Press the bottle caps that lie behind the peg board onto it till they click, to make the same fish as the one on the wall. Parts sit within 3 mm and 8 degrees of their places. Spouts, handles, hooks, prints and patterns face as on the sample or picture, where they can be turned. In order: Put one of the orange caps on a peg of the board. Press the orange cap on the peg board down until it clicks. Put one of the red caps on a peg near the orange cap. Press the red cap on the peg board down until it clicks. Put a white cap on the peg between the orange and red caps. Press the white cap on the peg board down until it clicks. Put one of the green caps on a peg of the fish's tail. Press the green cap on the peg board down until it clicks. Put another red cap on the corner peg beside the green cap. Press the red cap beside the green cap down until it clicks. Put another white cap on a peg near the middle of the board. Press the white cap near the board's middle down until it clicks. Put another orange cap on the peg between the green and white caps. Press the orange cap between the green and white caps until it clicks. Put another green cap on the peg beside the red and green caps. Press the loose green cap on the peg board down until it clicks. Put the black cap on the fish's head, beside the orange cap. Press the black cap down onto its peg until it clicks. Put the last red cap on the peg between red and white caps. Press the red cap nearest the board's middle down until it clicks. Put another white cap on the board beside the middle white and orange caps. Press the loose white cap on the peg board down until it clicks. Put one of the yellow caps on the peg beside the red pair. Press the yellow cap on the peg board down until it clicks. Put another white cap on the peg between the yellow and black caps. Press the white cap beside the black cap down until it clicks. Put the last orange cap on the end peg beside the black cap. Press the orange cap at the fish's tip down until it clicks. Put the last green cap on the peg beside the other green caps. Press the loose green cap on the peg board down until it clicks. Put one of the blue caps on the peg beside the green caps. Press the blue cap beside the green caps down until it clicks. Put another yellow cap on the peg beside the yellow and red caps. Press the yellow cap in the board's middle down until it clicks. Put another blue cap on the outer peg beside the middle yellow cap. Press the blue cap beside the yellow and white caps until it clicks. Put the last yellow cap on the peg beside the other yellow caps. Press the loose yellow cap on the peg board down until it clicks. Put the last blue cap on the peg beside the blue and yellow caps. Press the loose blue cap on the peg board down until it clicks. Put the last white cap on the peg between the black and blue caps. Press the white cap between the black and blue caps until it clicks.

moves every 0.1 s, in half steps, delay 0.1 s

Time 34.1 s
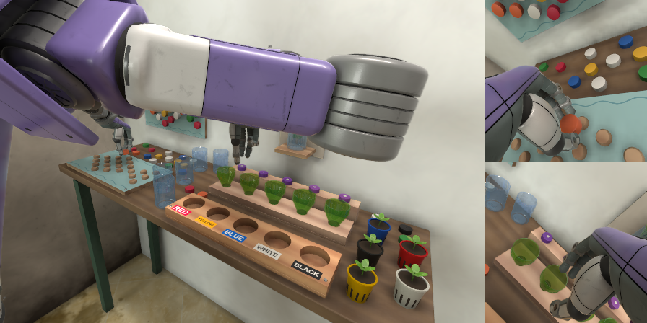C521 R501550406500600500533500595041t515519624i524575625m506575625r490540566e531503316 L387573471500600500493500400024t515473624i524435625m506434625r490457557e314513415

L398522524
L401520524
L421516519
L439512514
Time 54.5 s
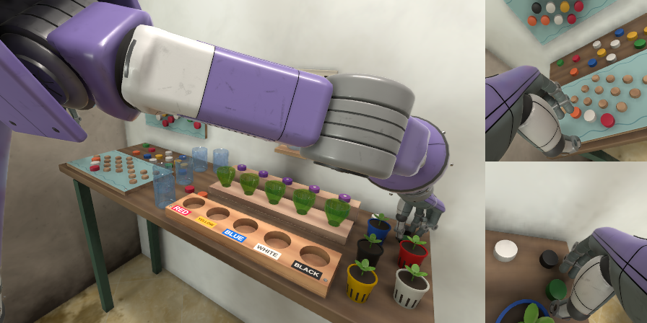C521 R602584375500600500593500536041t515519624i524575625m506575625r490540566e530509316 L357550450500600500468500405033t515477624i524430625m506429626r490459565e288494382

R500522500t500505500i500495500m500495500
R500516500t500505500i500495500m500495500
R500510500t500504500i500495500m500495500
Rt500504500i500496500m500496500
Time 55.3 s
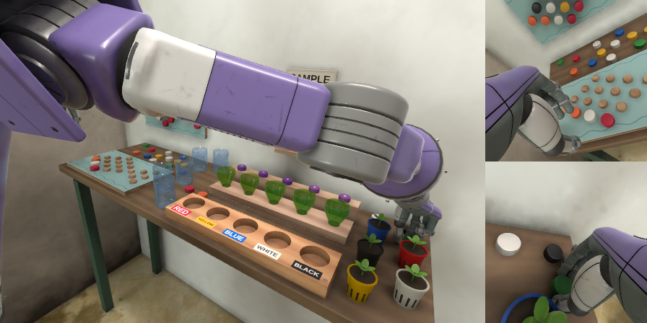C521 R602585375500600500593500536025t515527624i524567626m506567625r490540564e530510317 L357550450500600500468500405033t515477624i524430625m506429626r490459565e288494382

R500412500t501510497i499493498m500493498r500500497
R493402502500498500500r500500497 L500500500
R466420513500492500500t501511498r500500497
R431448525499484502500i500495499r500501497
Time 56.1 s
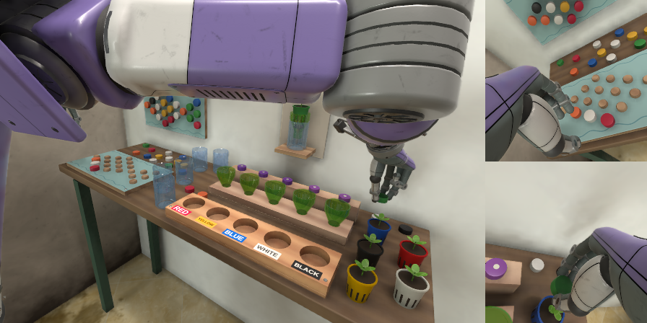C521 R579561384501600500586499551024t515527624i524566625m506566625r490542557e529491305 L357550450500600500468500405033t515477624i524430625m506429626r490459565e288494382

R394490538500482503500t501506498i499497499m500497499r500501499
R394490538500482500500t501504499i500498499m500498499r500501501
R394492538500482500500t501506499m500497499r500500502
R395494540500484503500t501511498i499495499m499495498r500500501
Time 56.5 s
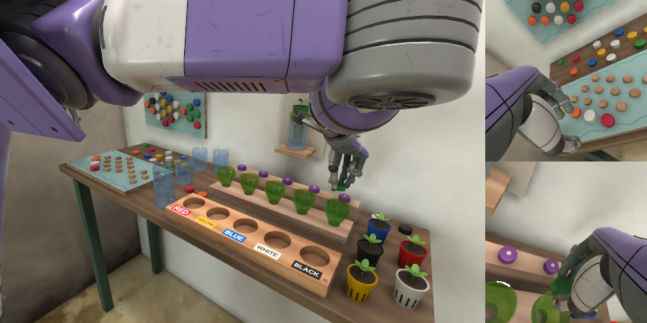C521 R556559392501600500578499562025t515527624i524566625m507566625r490542558e529489304 L357550450500600500468500405033t515477624i524430625m506429626r490459565e288494382

R397496538500484503500r500500499
R398496537500484500500t501511497i499494499
R398498537500484500500
R395498540499484502500r500501499
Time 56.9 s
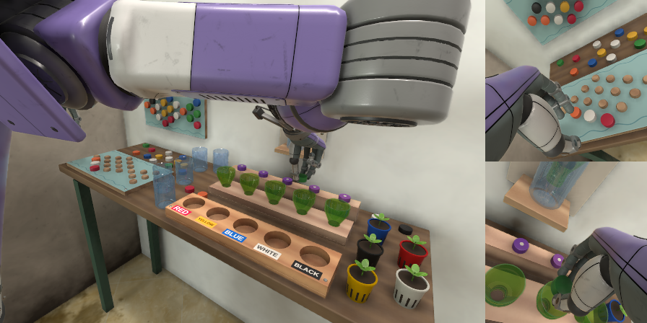C521 R534558400501600500571499571023t516528624i524566625m506566625r490542557e530496308 L357550450500600500468500405033t515477624i524430625m506429626r490459565e288494382

R397498538499484502500
R395498540500484500500e503556555
R395500540500484500500
R395502540500484500500
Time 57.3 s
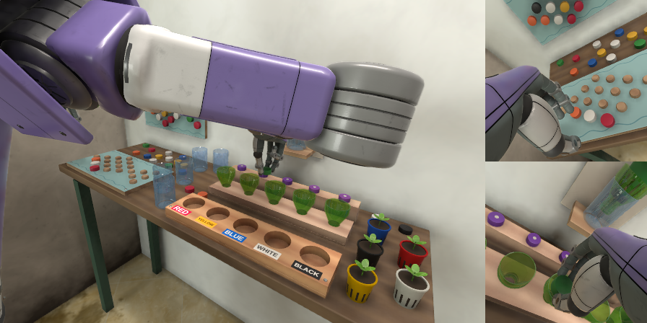C521 R512558408501600500562500578023t516528624i524566625m506566625r490543556e530508320 L357550450500600500468500405033t515477624i524430625m506429626r490459565e288494382

R395504537500484503500
R398502537500484503500
R397504538500484500500
R397504538500484500500
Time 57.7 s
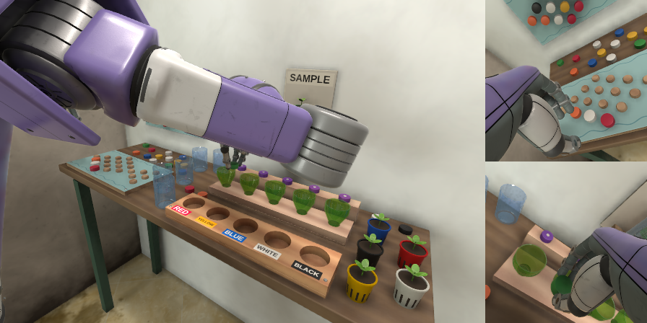C521 R490559416500600500553500585023t516528624i524566625m506566625r490543556e526522337 L357550450500600500468500405033t515477624i524430625m506429626r490459565e288494382

R394506538500484500500
R397506538500484500500
R397506538500484500500e451524589
R397508538500484500500e456496589
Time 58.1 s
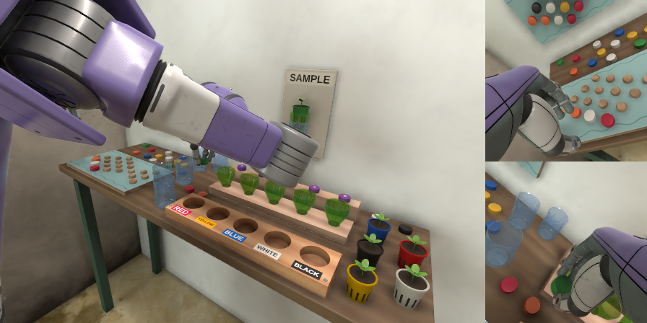C521 R467560424500600500542500591023t516528624i524566625m506566625r490543556e516530357 L357550450500600500468500405033t515477624i524430625m506429626r490459565e288494382

R395508537500484500500e459474591
R398510537500484500500e457464587
R398512537500484503500e450472581
R398512537500482503500
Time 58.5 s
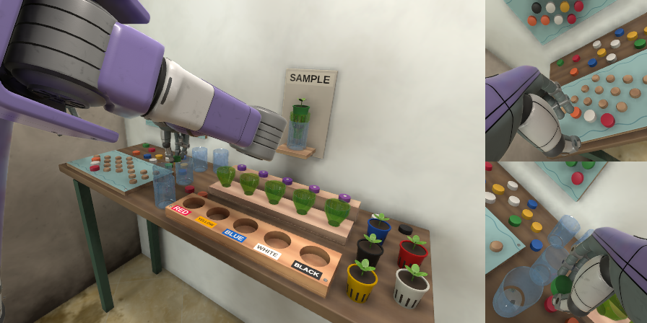C521 R442562433500600500529500596023t516528624i524566625m506566625r490543556e505524376 L357550450500600500468500405033t515477624i524430625m506429626r490459565e288494382

R399514535500482500500
R398514537500482500500
R397518538502480501500t500510498m501495499
R401522536502480501500e427496543
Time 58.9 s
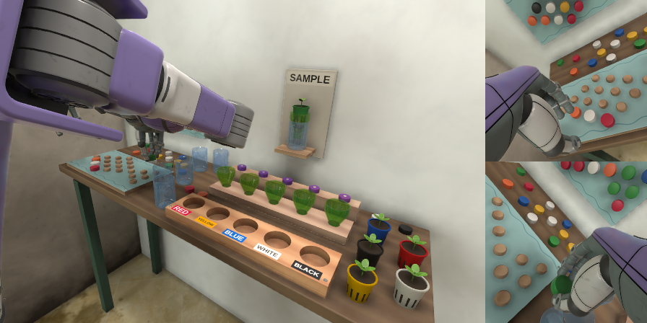C521 R423565440500600500518500598024t516528624i524566625m506566625r490543556e489525388 L357550450500600500468500405033t515477624i524430625m506429626r490459565e288494382

R412532533502482501500e435490537
R427544527502484501500
R461554514502490501500t500508498i499496499m500496498
R489556504t500506499i499497499m500497499
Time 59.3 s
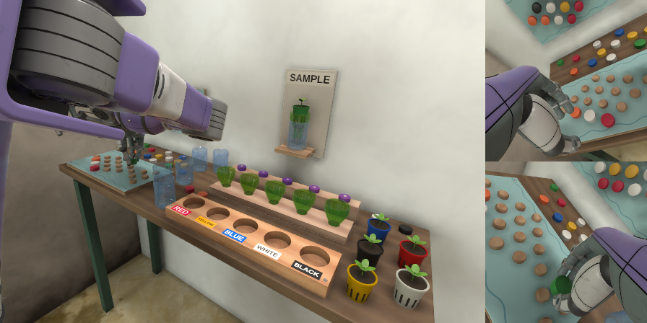C521 R408574445501600500507500600024t515527624i524566625m507566625r490543556e478525393 L357550450500600500468500405033t515477624i524430625m506429626r490459565e288494382

R503538500t500504499m500498499r500499501
Rt501505499r500499502
Rm500497499
Rt501510498i500496499m499496499
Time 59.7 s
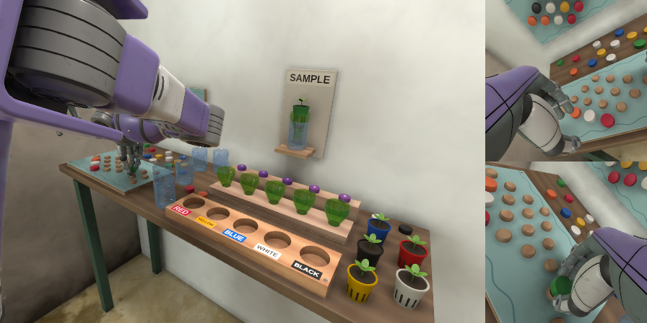C521 R408579445500600500506500600025t515526624i523566625m507566625r490542558e478527392 L357550450500600500468500405033t515477624i524430625m506429626r490459565e288494382

R500502500t501512497i499495499m499495498r500500499
R500508500
R498516499t501508498i499496499m500496499
R498522499t500502500i500498500m500499500r500500501
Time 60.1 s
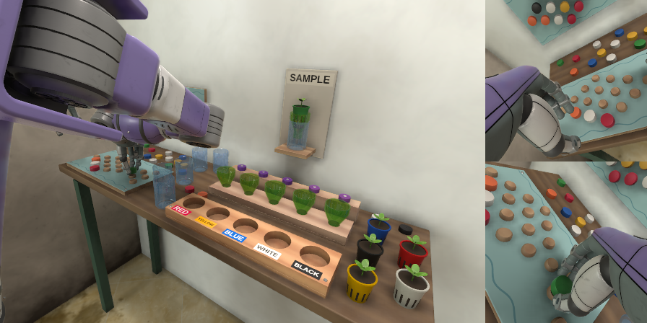C521 R408581445500600500506500600024t515527624i523566625m506566625r490542557e477528392 L357550450500600500468500405033t515477624i524430625m506429626r490459565e288494382

R500520500t500499500i501500500m500501500
R500514500t500498500i500501500m500501500
R500504500t500498500i500502500m500502500
R500488500t500498500i500503500m500503500
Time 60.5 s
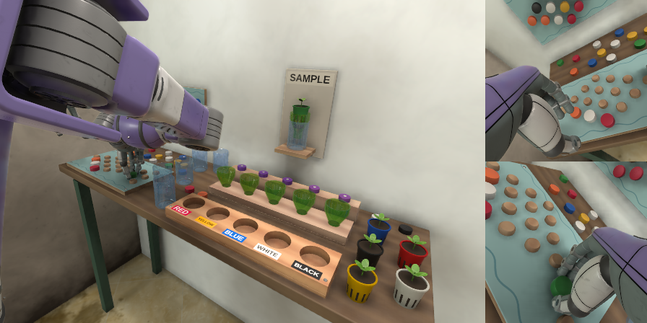C521 R408584445500600500506500600028t515525624i524567625m506568625r490542558e477529391 L357550450500600500468500405033t515477624i524430625m506429626r490459565e288494382

R500472503t500498500
R501474517m500502500r500499504
R503486531i500501500r500499505
R503500531r500498506
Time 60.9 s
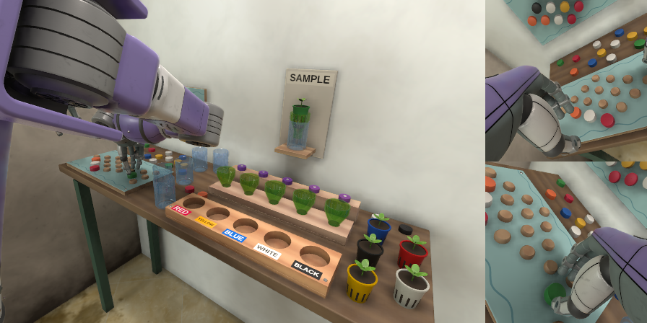C521 R409579449500600500507500600032t515523624i524570626m506571625r490541562e477527393 L357550450500600500468500405033t515477624i524430625m506429626r490459565e288494382

R502510523r500499504
R499520510r500499503
R500526503
R501528498
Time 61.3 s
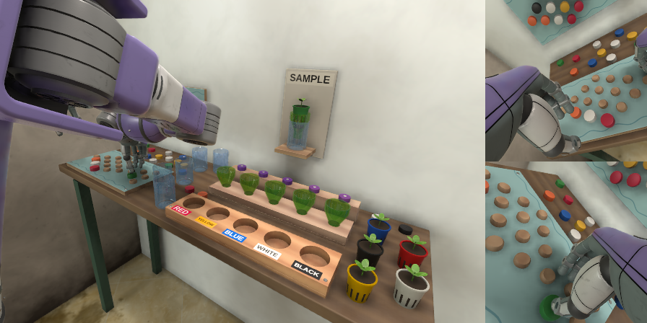C521 R408581451500600501506499600034t514522624i524570626m506571625r490540566e475527393 L357550450500600500468500405033t515477624i524430625m506429626r490459565e288494382

R501530498
R503530500t502501501
R504530498t503501501
Rt504501501
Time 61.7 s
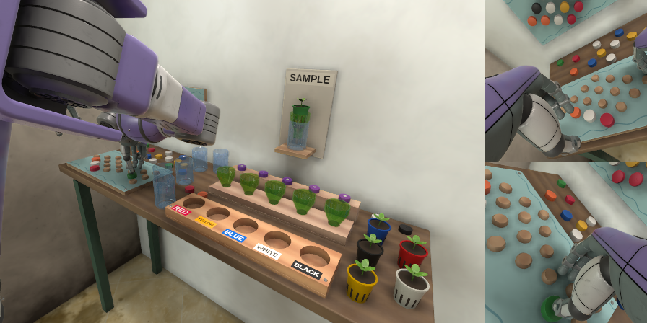C521 R408581451499600499506501600033t512522624i524570626m506571625r490540566e475527393 L357550450500600500468500405033t515477624i524430625m506429626r490459565e288494382

Rt505502501
R507524498t505499501i500503500m500502500
R511496496501504498500t506499501
R521462491501508498500t505498501e520490498
R547442482504516498500t502497501e542486491
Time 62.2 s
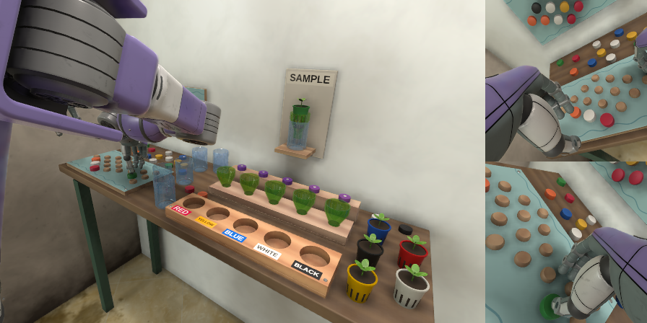C521 R410578451500600499509501600036t518522625i524573626m506572625r490540566e477526393 L357550450500600500468500405033t515477624i524430625m506429626r490459565e288494382

R575444467503524500500t498499500
R590454461503528500500
R592458463500526500500t497500499
R595458462498526499500
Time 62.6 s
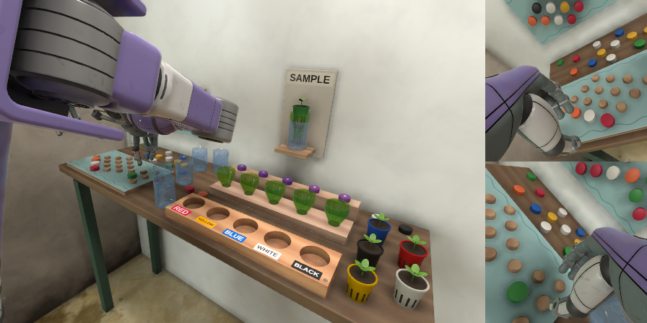C521 R427568443499600501526500596037t516521625i524573626m506572625r490540566e491523388 L357550450500600500468500405033t515477624i524430625m506429626r490459565e288494382

R596462461498526499500e570464467
R599472458498526499500e572462461
R599482458498526499500
R595506460498528499500
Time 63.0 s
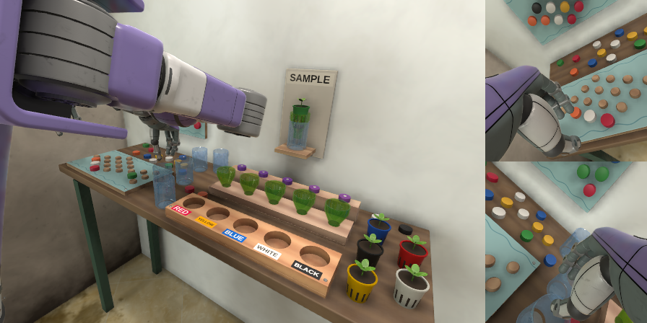C521 R445562436500600501542500591038t515520624i524573626m506573625r490540566e506517380 L357550450500600500468500405033t515477624i524430625m506429626r490459565e288494382

R582534465500528500500
R549568479500518500500
R518590494
R502586501
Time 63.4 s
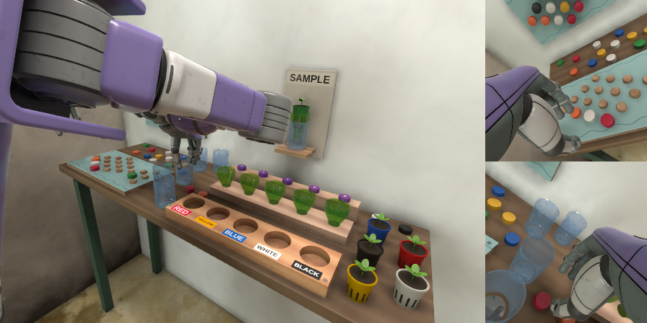C521 R459571430500600501556500583038t515520624i524573626m506573625r490540566e511521371 L357550450500600500468500405033t515477624i524430625m506429626r490459565e288494382

R497566500
R498536499
R500512500
R500502500
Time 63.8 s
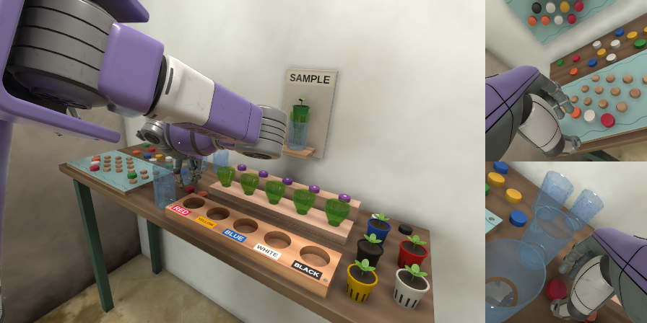C521 R459583430500600501555499583038t515520624i524573626m506573625r490540566e510525370 L357550450500600500468500405033t515477624i524430625m506429626r490459565e288494382

hold
R500500500
R503502503
R507504504
R506512502
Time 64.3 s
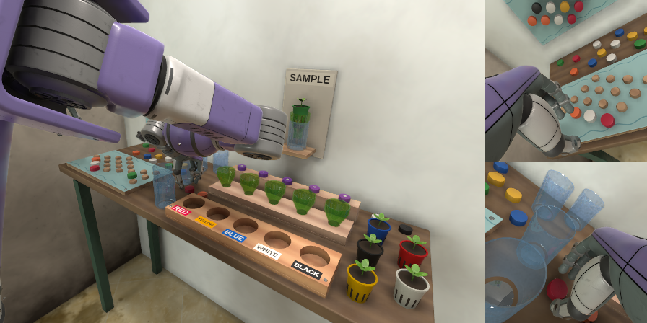C521 R460583431500600501555499583038t515520624i524573626m506573625r490540566e510525370 L357550450500600500468500405033t515477624i524430625m506429626r490459565e288494382

R502520501t500502500i500497500m500497500
R499522502t500504500i500494500m500495500
R500516500t500504500m500495500
Rt500504500i500496500m500496500
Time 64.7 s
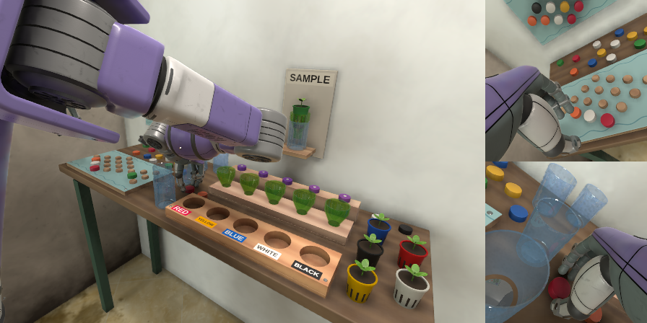C521 R460587431500600501555500583031t515523624i524569626m506569625r490540566e509527369 L357550450500600500468500405033t515477624i524430625m506429626r490459565e288494382

R500504500t500504500
R500502500t500501500i500498500
R500498500t500505499i499496499m500497499r500500499
R500474500t501509498i499494498m500495498r500500497
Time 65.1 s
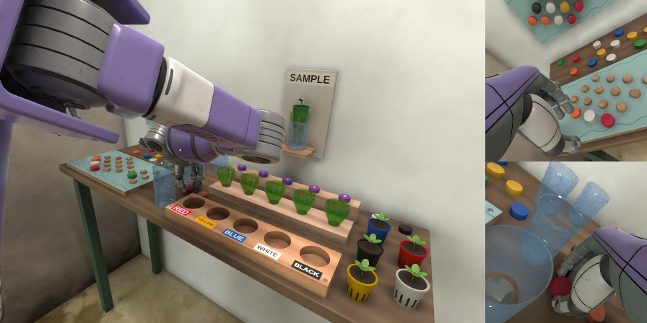C521 R460587431500600501555500583026t515525624i524566626m506566626r490540566e509527369 L357550450500600500468500405033t515477624i524430625m506429626r490459565e288494382

R500448500t501510498m500495498
R500422500t501511497i499494498m500494498r500500497
R496410499i499494499r500500497
R476416503
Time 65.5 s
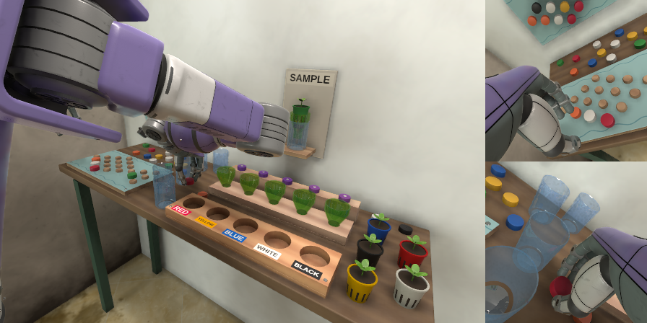C521 R460573431500600501555499583024t515526624i524565625m506565625r490540562e511521371 L357550450500600500468500405033t515477624i524430625m506429626r490459565e288494382

R452430504t501511498r500501497e474454552
R425452508e455442572
R410474507r500501497e436442579
R401492508e423444579
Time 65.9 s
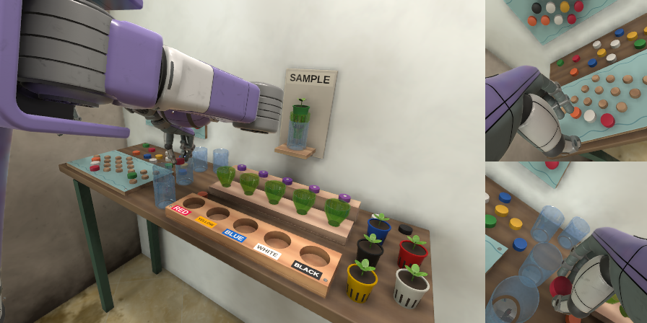C521 R448562432500600501555499583024t515526624i524565625m506565625r490541559e503510384 L357550450500600500468500405033t515477624i524430625m506429626r490459565e288494382

R403506509e415452569
R403520509t500510498i500495499m500496499r500501499e410480557
R408536509t500509498
R420552508r500501499
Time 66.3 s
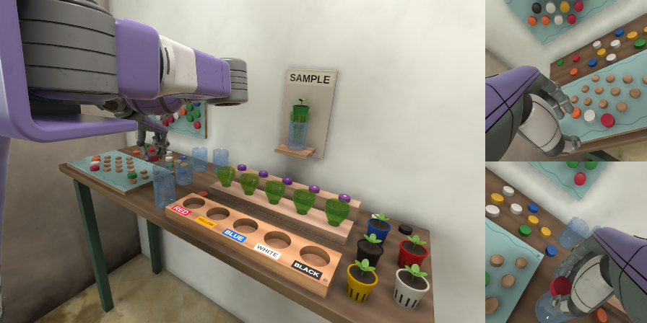C521 R428564434500600501556499583025t515526624i524565626m506565625r490542557e484506397 L357550450500600500468500405033t515477624i524430625m506429626r490459565e288494382

R430562506t501507499i499496499m500497499r500501499
R449560504t501506499i499497499r500501500
R467550501t501505499i499498499m500498499r500500501
R486526501t500504499r500499502
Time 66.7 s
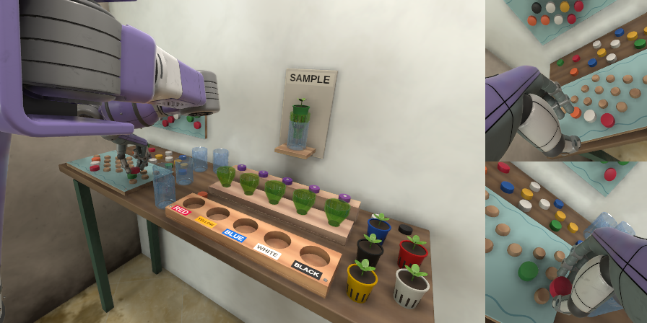C521 R414577435500600500556500583025t515525624i524565625m506565625r490543556e472513399 L357550450500600500468500405033t515477624i524430625m506429626r490459565e288494382

Rr500499503
R500500500t501509498i500496499m500496499r500499502
Rt501512497i500495499r500500499
R502502501m500495499r500501498
